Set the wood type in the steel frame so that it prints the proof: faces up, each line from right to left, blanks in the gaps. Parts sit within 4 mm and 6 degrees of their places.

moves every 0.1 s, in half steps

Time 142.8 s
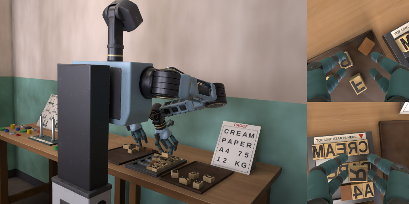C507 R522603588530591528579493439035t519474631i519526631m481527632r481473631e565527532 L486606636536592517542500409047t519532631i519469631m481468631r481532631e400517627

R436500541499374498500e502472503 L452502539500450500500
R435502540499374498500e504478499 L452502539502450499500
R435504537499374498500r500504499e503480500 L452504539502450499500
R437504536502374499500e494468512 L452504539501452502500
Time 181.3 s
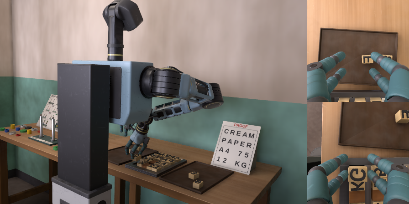C507 R480606578473591532560489579036t519474631i519526631m481526631r481473631e561528535 L468588622470593523561500579046t519531631i519469631m481468631r481532631e416512629

R505524496
R505522496
R505518496m500495499
R502514496
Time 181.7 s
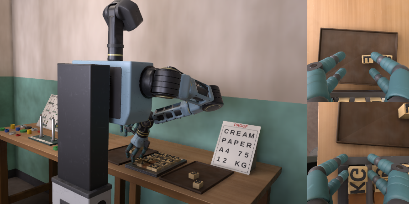C507 R481610578473591532560490579036t519474631i519526631m481527631r481474631e561530535 L468588622470593523561500579046t519531631i519469631m481468631r481532631e416512629

R498510494
R497506492498500501500e496496505
R498504494495500504500e496494505
R502506499494500505500
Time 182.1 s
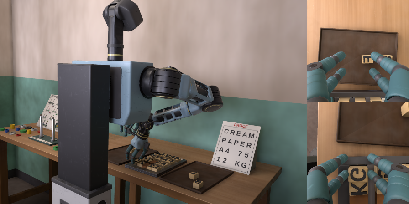C507 R481612577473591531561491579036t519474631i519526631m481527631r481474631e561530535 L468588622470593523561500579046t519531631i519469631m481468631r481532631e416512629

R501508502490500507500
R504508502490500507500m500494499
hold
R502502499497500502500m500493499
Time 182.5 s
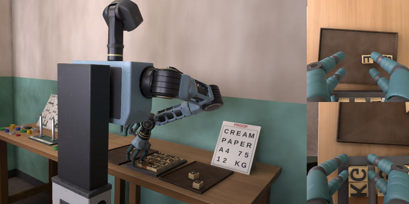C507 R481613578469591526561498579036t519474631i519526631m481527631r481474631e561530535 L468588622470593523561500579046t519531631i519469631m481468631r481532631e416512629

hold
hold
hold
Rt500495500i500506500m500499500r500498500
